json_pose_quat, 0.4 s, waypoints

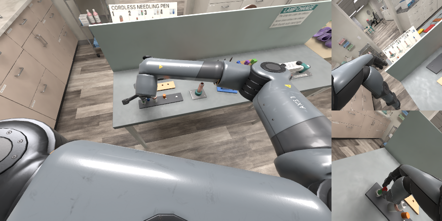R 430 193 59, 1 -1 -100, 82 57 1, 0, tips 16 35 123, 25 59 124, 6 44 73, -13 40 64. L 500 362 451, 0 0 -100, -97 -26 0, 96, tips 17 13 122, 29 -106 123, 6 -107 125, -18 -107 121. Base. Head 10 62. Camera 114 12 552, 47 8 -88, 17 -98 0
{"right": {"position": [0.430, 0.193, 0.059], "rotation": [0.008, 0.463, 0.886, 0.000], "gripper": 0.000, "thumb": [0.016, 0.035, 0.123], "index": [0.025, 0.059, 0.124], "middle": [0.006, 0.044, 0.073], "ring": [-0.013, 0.040, 0.064]}, "left": {"position": [0.500, 0.362, 0.451], "rotation": [0.001, 0.794, -0.608, 0.003], "gripper": 0.096, "thumb": [0.017, 0.013, 0.122], "index": [0.029, -0.106, 0.123], "middle": [0.006, -0.107, 0.125], "ring": [-0.018, -0.107, 0.121]}, "base": [0.000, 0.000, 0.000], "head": [0.175, 1.077]}

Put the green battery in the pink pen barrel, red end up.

{"right": {"position": [0.431, 0.193, 0.073], "rotation": [0.008, 0.471, 0.882, 0.000], "thumb": [0.018, 0.043, 0.120], "index": [0.024, 0.052, 0.122], "middle": [0.006, 0.044, 0.068], "ring": [-0.013, 0.040, 0.060]}, "left": {"position": [0.500, 0.362, 0.452]}, "head": [0.175, 1.075]}
